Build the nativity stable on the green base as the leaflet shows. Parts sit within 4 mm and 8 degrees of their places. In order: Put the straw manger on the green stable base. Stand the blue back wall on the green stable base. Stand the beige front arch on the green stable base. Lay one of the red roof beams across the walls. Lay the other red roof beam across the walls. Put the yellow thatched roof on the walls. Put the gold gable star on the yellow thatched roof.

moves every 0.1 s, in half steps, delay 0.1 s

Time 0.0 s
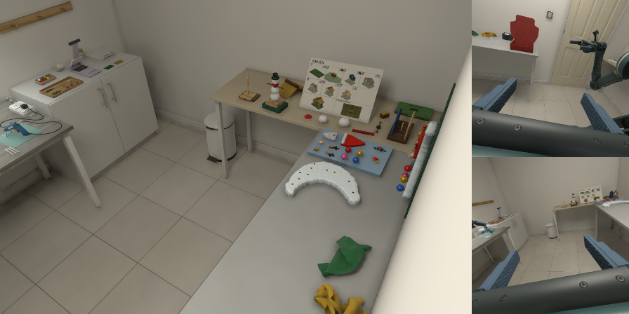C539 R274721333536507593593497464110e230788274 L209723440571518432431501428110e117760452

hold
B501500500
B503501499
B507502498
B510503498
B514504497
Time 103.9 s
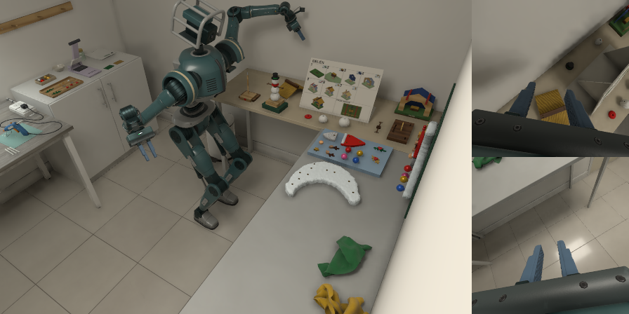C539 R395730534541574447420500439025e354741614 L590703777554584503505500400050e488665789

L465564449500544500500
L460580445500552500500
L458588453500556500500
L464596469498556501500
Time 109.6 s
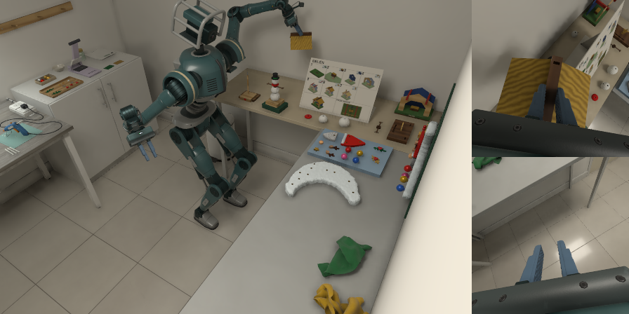C539 R395730534540574446420500440025e355741614 L587690759554584495490500400017e489665789

B536508476
B545510471
B552511467
B558512463
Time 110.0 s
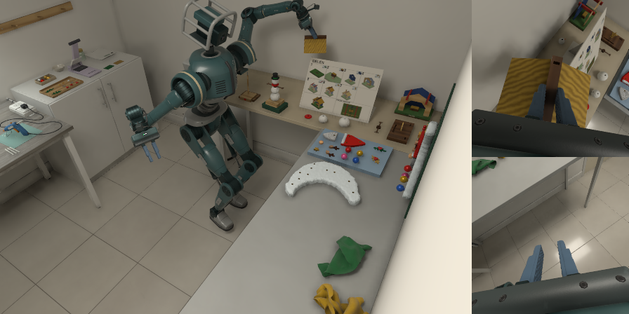C539 R400730531536574443416500446025e364741614 L608690742553584491483500401017e510665780

B563513459
B567513457
B570514455
B571514454
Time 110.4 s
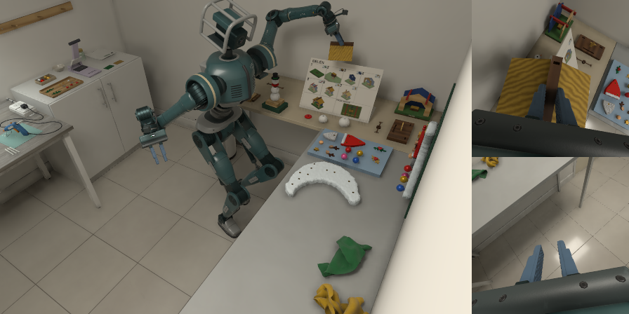C539 R408730526529574439410500457025e381741613 L639690710552584485471500404017e545665760

B571514454
B569513455
B567513457
B563513459
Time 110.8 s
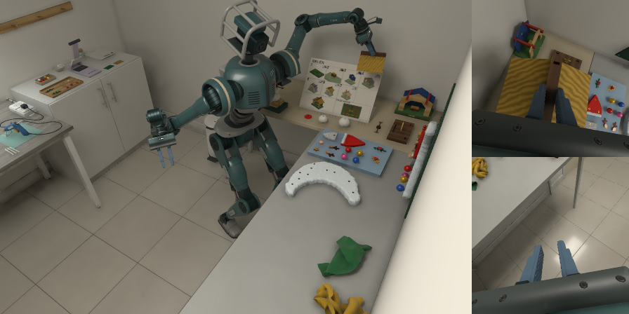C539 R416730519521574436405500469025e401742609 L669690671549584478459500409017e583665733

B558512463
B551511467
B544509471
B536508476
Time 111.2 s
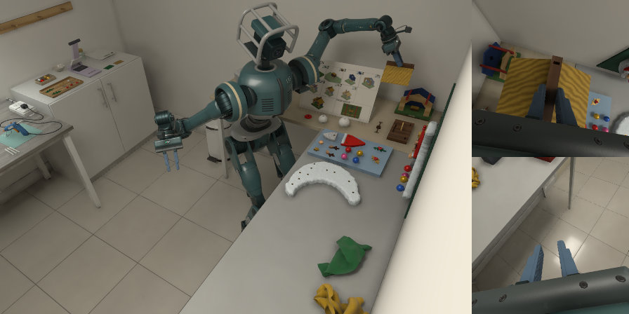C539 R421730513514574434402500479025e417741604 L689690638547584473450500414017e611665707

B527506482
B518504488
B508502494
hold
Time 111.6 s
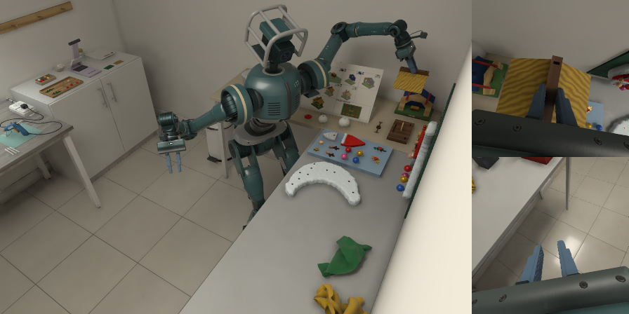C539 R423730510511574434401500484025e424741600 L697690622545584471445500416017e624665693

hold
hold
hold
L512512511500490500500
